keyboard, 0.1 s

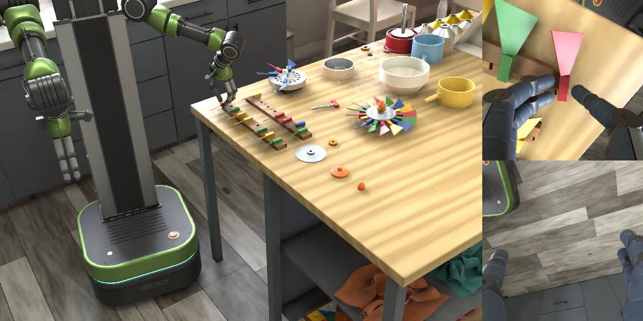R -480 765 1157, 0 100 0, 35 0 -94, 126, tips 0 -75 146, 12 74 147, -12 74 147. L -120 972 1827, 3 100 -3, -77 4 63, 20, tips 0 19 146, 12 -18 146, -12 -18 146. Base. Camera 1810, -3 56 82, 100 6 0

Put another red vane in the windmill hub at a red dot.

-
